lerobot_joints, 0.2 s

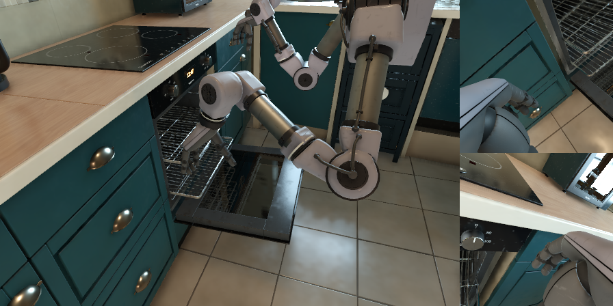R joints 21 0 127 -23 -108 26, 478 -332 874, 15 2 -99, 76 -64 11, 70, tips 15 5 124, 24 91 126, 5 90 125, -15 90 122, -38 92 108. L joints -6 39 133 38 -98 23, 371 354 749, -29 0 -96, -95 7 29, 96, tips 15 12 123, 26 -105 124, 5 -106 125, -16 -106 122, -40 -102 103. Torso joints 284. Base. Camera 115 955 1219, 27 -78 -56, -95 -30 -4
{"right_j1.pos": 20.8, "right_j2.pos": -0.2, "right_j3.pos": 127.2, "right_j4.pos": -23.0, "right_j5.pos": -107.8, "right_j6.pos": 26.4, "right_grip.pos": 73, "right_thumb_x.pos": 15.4, "right_thumb_y.pos": 5.2, "right_thumb_z.pos": 124.2, "right_index_x.pos": 24.5, "right_index_y.pos": 90.7, "right_index_z.pos": 125.6, "right_middle_x.pos": 5.0, "right_middle_y.pos": 90.4, "right_middle_z.pos": 125.2, "right_ring_x.pos": -14.6, "right_ring_y.pos": 89.9, "right_ring_z.pos": 121.7, "right_little_x.pos": -37.6, "right_little_y.pos": 92.4, "right_little_z.pos": 107.9, "left_j1.pos": -5.9, "left_j2.pos": 39.3, "left_j3.pos": 133.1, "left_j4.pos": 37.5, "left_j5.pos": -97.9, "left_j6.pos": 23.0, "left_grip.pos": 100, "left_thumb_x.pos": 15.0, "left_thumb_y.pos": 12.0, "left_thumb_z.pos": 123.1, "left_index_x.pos": 25.9, "left_index_y.pos": -105.4, "left_index_z.pos": 124.4, "left_middle_x.pos": 5.0, "left_middle_y.pos": -106.2, "left_middle_z.pos": 125.3, "left_ring_x.pos": -16.1, "left_ring_y.pos": -106.4, "left_ring_z.pos": 121.7, "left_little_x.pos": -39.7, "left_little_y.pos": -102.0, "left_little_z.pos": 103.2, "t1.pos": 284.4, "forward.pos": 0.0, "left.pos": 0.0, "turn_left.pos": 0.0}

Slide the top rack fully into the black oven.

{"right_j1.pos": 20.8, "right_j2.pos": -0.1, "right_j3.pos": 127.1, "right_j4.pos": -23.0, "right_j5.pos": -107.8, "right_j6.pos": 26.4, "right_grip.pos": 64, "right_thumb_x.pos": 15.4, "right_thumb_y.pos": 9.4, "right_thumb_z.pos": 124.2, "right_index_x.pos": 24.5, "right_index_y.pos": 86.7, "right_index_z.pos": 125.6, "right_middle_x.pos": 5.0, "right_middle_y.pos": 85.4, "right_middle_z.pos": 125.2, "right_ring_x.pos": -14.6, "right_ring_y.pos": 84.9, "right_ring_z.pos": 121.7, "right_little_x.pos": -36.6, "right_little_y.pos": 88.3, "right_little_z.pos": 109.9, "left_j1.pos": -7.1, "left_j2.pos": 39.7, "left_j3.pos": 133.3, "left_j4.pos": 37.9, "left_j5.pos": -97.5, "left_j6.pos": 23.3, "left_grip.pos": 100, "left_thumb_x.pos": 15.0, "left_thumb_y.pos": 12.0, "left_thumb_z.pos": 123.1, "left_index_x.pos": 25.9, "left_index_y.pos": -105.4, "left_index_z.pos": 124.4, "left_middle_x.pos": 5.0, "left_middle_y.pos": -106.2, "left_middle_z.pos": 125.3, "left_ring_x.pos": -16.1, "left_ring_y.pos": -106.4, "left_ring_z.pos": 121.7, "left_little_x.pos": -39.7, "left_little_y.pos": -102.0, "left_little_z.pos": 103.2, "t1.pos": 284.4, "forward.pos": 0.0, "left.pos": 0.0, "turn_left.pos": 0.0}
